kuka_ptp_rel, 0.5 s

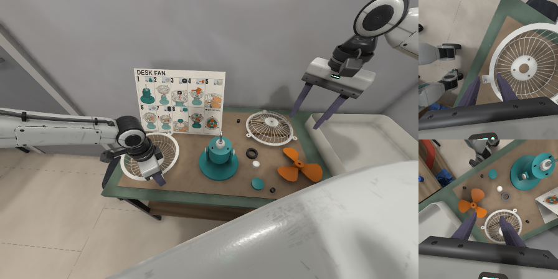R joints 138 89 -123 114 97 -103 -90, 345 -443 264, 0 0 -100, 90 43 0, 67. L joints 102 16 -126 100 98 -56 -3, 421 71 69, 0 0 -100, 99 16 0, 48. Torso joints 376. Base. Head -21 51. Camera 141 -27 579, 58 -22 -78, -36 -93 0

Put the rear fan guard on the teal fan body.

L: PTP_REL {A1 0.02, A2 -0.36, A3 -0.09, A4 -0.10, A5 -0.12, A6 -0.19, A7 0.30}
L: GRIP(10.5)
